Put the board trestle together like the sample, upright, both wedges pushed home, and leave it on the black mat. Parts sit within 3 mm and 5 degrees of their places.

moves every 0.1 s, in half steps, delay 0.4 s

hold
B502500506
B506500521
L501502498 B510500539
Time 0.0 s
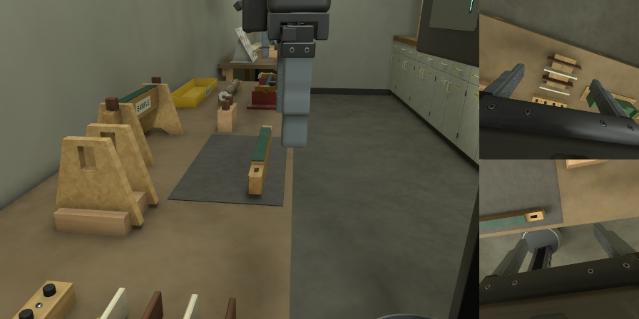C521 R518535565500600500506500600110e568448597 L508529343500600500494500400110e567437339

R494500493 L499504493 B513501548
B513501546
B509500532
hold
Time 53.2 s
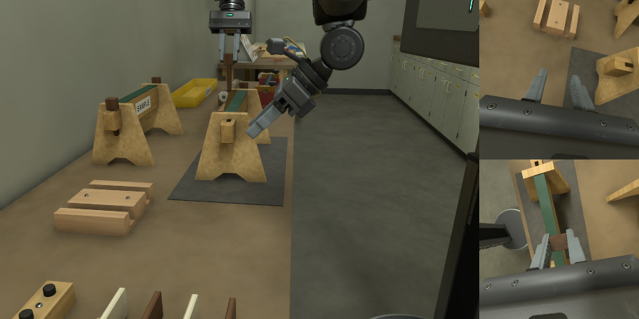C521 R491535513494591459401500514025e537466585 L502557430430571510514500599040e534473373

R502504391501500498500e462496412
R498510404505500498500e466494407
R495514421507498499500
R496514443506498501500
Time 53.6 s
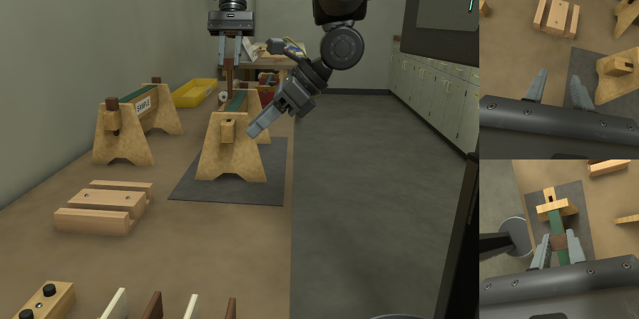C521 R492535487494591459401500514025e527465568 L502557430430571510514500599040e534473373

R497512463504498500500
R499506484
R500502496
hold
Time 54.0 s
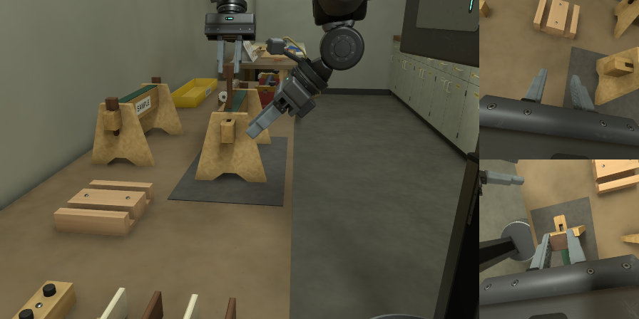C521 R491537471495592462401500513025e522465551 L502557430430571510514500599040e534473373

hold
hold
R500506500502500501500
R499512502
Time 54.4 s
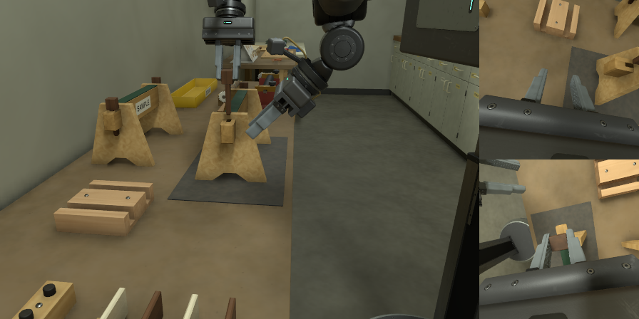C521 R491539467495593463401500513025e521465548 L502557431430571510514500599040e534473373

R501516503503500499500
R501516503
R499516502
R499514502
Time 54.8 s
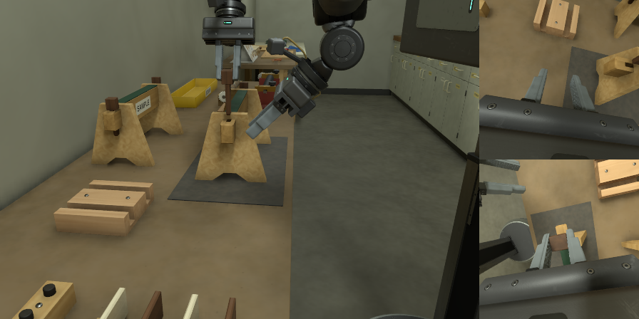C521 R491539467495593464401500513025e521466547 L502557430430571510514500599040e534473373

R500512500
R500512500
hold
hold
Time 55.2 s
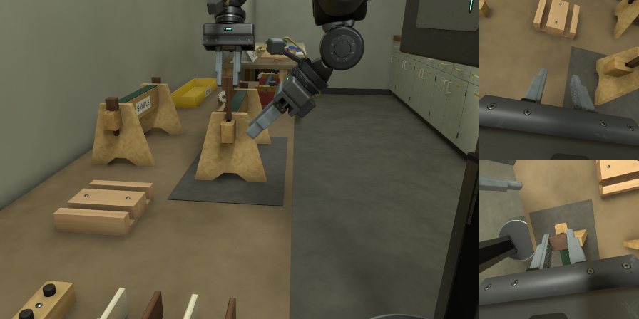C521 R491543468496593465401500513025e520468547 L502557430430571510514500599040e534473373

hold
R502508501
R502520501
R501536503
